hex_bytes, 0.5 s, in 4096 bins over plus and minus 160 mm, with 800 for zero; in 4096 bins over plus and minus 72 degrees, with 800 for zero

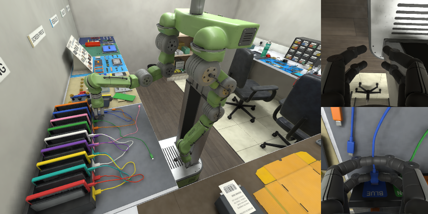R -370 655 702, -7 100 -2, 34 0 -94, 0, tips 18 -6 129, 18 3 129, -18 14 130, -18 -14 130. L 246 1033 600, 25 96 9, -35 0 94, 30, tips 18 23 147, 18 -23 147, -18 -23 147, -18 23 147. Base. Camera 1495, 3 63 78, 100 -4 0

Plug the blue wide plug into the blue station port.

77D802805800800800FFF8008008008008008008008008008008008007F8800802800800800C268008008008008008008008008008008008007FC800800
